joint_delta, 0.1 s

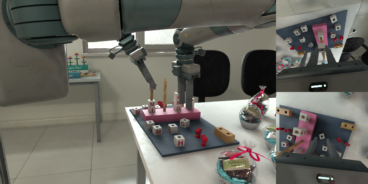R joints 95 24 -104 107 -95 76 95, 583 -61 899, 10 2 -99, -19 -98 -4, 41. L joints 104 32 -109 140 57 -74 94, 512 77 961, 47 -18 -86, 35 94 0, 28. Torso joints 686. Base. Camera 20 -628 1151, 49 83 -26, 86 -51 0

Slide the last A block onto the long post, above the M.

R490507477546402470474500 L456494477494438496514472
